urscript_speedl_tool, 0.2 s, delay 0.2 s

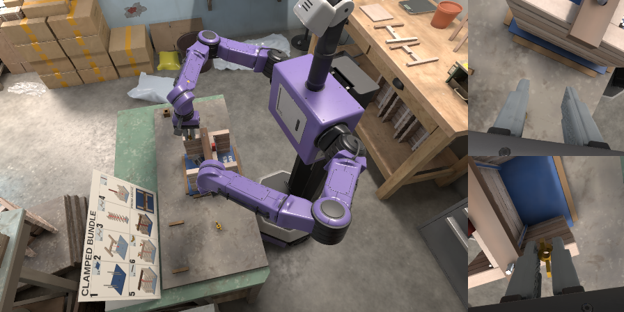R -193 822 650, -1 100 -1, -100 -1 -3, 17. L -99 859 434, -10 95 28, 90 -4 43, 39. Base. Camera 1042, -2 83 56, 100 2 0

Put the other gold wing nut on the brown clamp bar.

speedl(in_tool([-0.019, -0.053, -0.017, -0.01, 0.00, 0.06]), a=5) # right
rq_move(255) # right
speedl(in_tool([-0.137, -0.037, 0.157, 0.06, -0.43, -0.20]), a=5) # left
rq_move(149) # left
set_base([0.000, 0.000, 0.00])
